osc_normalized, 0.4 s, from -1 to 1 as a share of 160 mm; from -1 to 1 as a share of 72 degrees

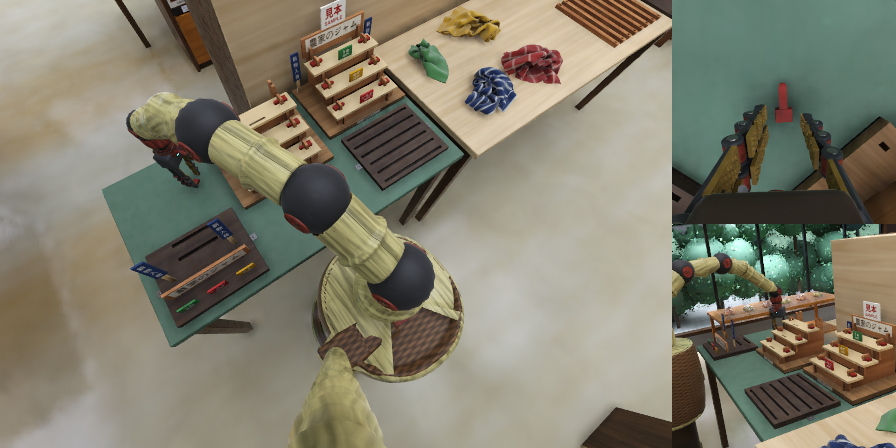R 753 292 18, 0 0 -100, 70 -71 0, 40. Base. Camera 27 164 911, 29 -21 -93, -57 -82 1

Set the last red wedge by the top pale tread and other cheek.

[0.003, -0.002, -0.093, 0.000, 0.000, 0.000, 0.40, 0.000, 0.000, 0.000]
